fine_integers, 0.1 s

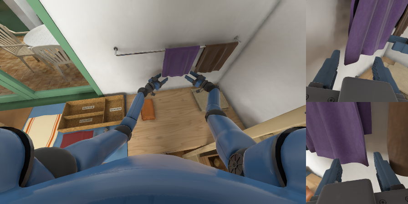R 746 -296 1086, 71 71 0, 71 -71 0, 59. L 715 -82 1089, 72 -70 -4, -70 -72 6, 61. Base. Head 0 58. Camera 101 0 1698, 53 0 -85, 0 -100 0
74594,-29629,108560,-17578,-7232,-17617,5942,71462,-8225,108881,18118,-6788,17013,6068,0,0,0,-5,10118

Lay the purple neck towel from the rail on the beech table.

75630,-28537,108614,-17617,-7227,-17604,5942,72498,-9236,108938,18152,-6806,16998,6065,2,-4,-2,-8,10117
